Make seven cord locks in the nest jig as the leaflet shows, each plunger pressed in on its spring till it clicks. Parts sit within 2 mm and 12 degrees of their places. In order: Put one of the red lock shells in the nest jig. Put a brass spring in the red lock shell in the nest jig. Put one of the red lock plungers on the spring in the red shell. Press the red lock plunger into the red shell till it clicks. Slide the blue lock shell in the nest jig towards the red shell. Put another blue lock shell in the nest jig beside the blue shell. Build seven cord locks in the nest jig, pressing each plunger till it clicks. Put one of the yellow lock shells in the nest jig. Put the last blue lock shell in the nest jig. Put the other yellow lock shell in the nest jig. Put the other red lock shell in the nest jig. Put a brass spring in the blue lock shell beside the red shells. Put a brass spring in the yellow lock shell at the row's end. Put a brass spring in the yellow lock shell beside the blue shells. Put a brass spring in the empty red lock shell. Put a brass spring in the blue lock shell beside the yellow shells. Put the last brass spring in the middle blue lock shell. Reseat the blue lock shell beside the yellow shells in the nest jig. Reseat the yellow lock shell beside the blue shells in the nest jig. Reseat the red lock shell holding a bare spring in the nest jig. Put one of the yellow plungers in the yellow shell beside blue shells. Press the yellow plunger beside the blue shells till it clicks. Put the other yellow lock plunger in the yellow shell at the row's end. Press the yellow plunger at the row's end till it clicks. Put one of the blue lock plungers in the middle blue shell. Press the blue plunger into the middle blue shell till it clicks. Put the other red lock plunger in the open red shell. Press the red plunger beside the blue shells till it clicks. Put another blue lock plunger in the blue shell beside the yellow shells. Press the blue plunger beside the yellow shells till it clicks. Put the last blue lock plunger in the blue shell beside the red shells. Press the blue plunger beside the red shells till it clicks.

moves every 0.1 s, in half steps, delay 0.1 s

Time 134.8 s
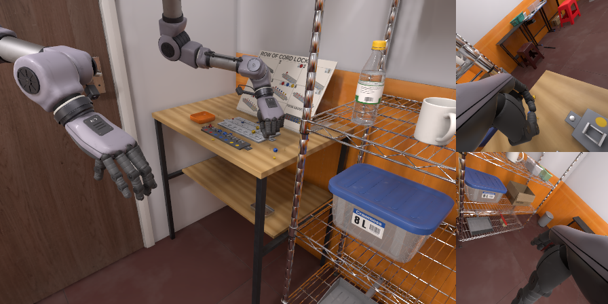C527 R448576372500600500594500465096t515488623i526605624m505606625r484606622l460602603e358505417 L531605487500600500469500595000t516462609i521449610m505457573r489460565l473462559e452533529

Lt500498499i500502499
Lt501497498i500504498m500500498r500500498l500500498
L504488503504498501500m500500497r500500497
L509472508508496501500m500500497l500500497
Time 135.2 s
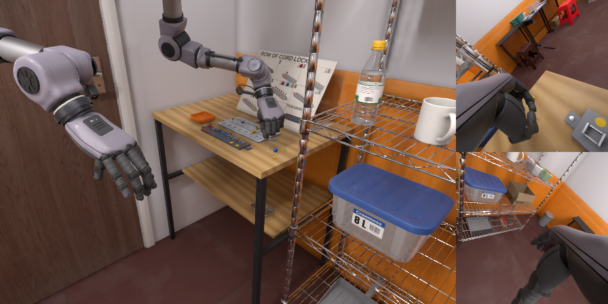C527 R448576372500600500594500465096t515488623i526605624m505606625r484606622l460602603e358505417 L531605487499600500469500595000t515460609i521450610m505456573r489460565l473462559e452533529

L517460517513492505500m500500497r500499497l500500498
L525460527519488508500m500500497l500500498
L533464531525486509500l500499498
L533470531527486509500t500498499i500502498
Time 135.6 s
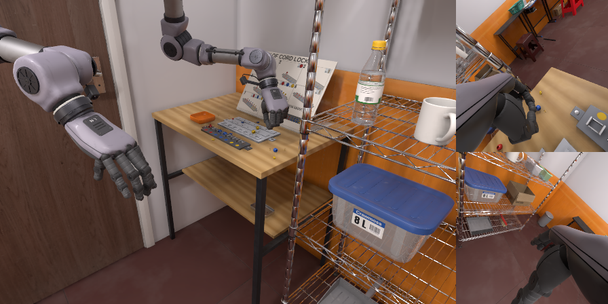C527 R448576372500600500594500465096t515488623i526605624m505606625r484606622l460602603e358505417 L535597491495599511463488592000t515460608i521450610m505456569r489459561l473462556e454533530

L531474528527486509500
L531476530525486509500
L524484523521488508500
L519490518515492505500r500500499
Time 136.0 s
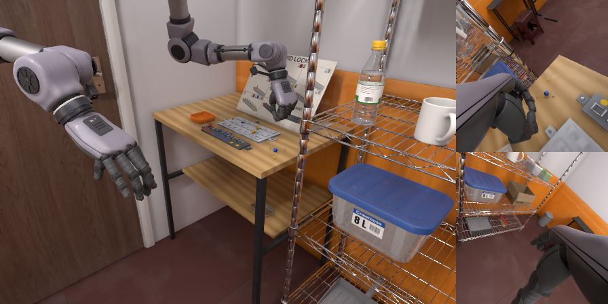C527 R448576372500600500594500465096t515488623i526605624m505606625r484606622l460602603e358505418 L542592498488595527455470584000t515460608i521450609m505456569r489459561l473461555e461534526

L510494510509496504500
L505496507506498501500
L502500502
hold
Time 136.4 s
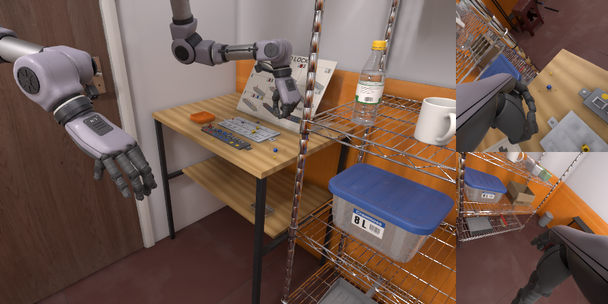C527 R448576372500600500594500465096t515488623i526605624m505606625r484606622l460602603e358505418 L543591500484593533453464581000t515460608i521450609m505456569r488459560l473461555e464535524

hold
Li500501499
hold
L497500504498508502500t500500499i500499499r500500501
L494502511495520503500t500506500i500493500m500500503r500501503l500501502
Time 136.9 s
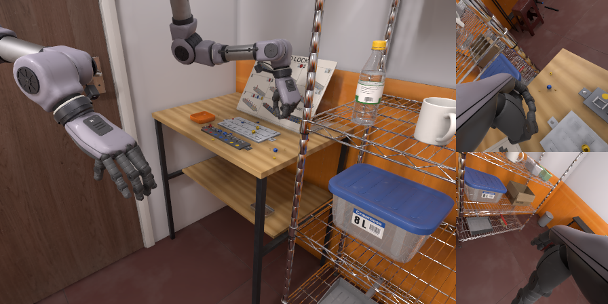C527 R448576372500600500594500465096t515488623i526605624m505606625r484606622l460602603e358505418 L543591500485593533454464581000t515460608i521450609m505456569r488459560l473461555e464535524

L488504520493534505500t500511501i501488501m500500505r500501505l500501504
L485506526491546504500t500511501i501488501m500500505r500501505l500501504
L482508529489552506500
L482510533487556506500t500502500
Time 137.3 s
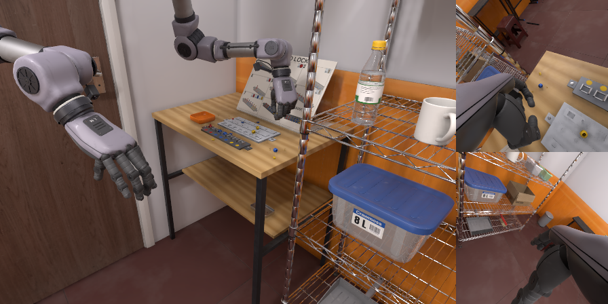C527 R448576372500600500594500465096t515488623i526605624m505606625r484606622l460602603e358505417 L541592504491594532478467592008t515470609i522438610m505456573r489460565l473462559e466533531

L482510533486556508500
L480510533488558508500
L482510531489558506500i500501500
L482512533487558506500
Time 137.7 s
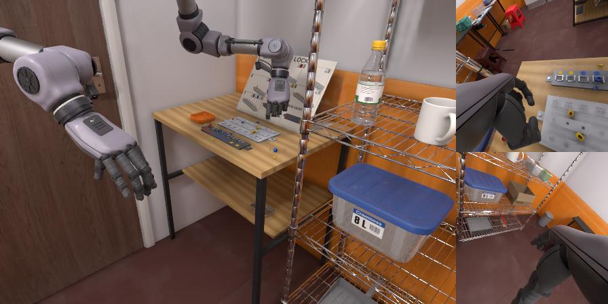C527 R448576372500600500594500465096t515488623i526605624m505606625r484606622l460602603e358505417 L537594511498597526519475595010t515471609i522436610m505456574r489460566l473463559e469528540

L481512535486558508500
L482512533488556508500
L484514534488558508500
L484516534489558506500
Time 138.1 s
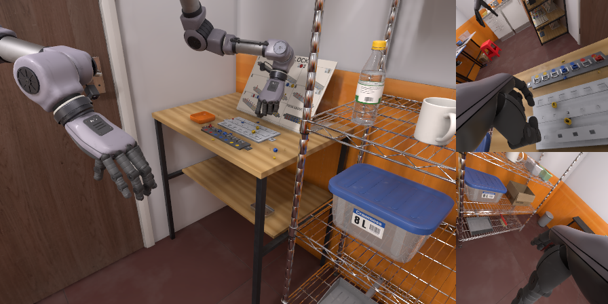C527 R448576372500600500594500465096t515488623i526605624m505606625r484606622l460602603e358505417 L534597518502599516557486581009t515471609i522437610m505456574r489460566l473463559e473526542

L484518534489558506500
L482520533489558506500
L484524530488556508500
L485526528491552506500
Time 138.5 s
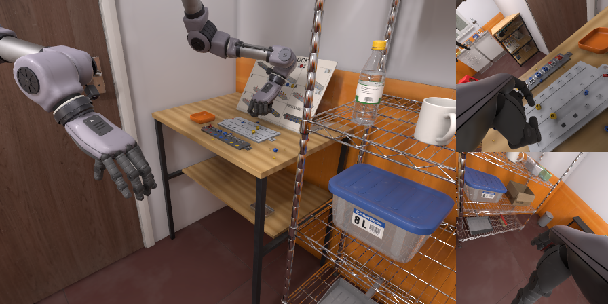C527 R448576372500600500594500465096t515488623i526605624m505606625r484606622l460602603e358505418 L530602525502600505588496547009t515471609i522437610m505456574r489460566l473463559e477528538

L490526522493540505500
L491528517495528503500
L496522509498516502500
L500512502
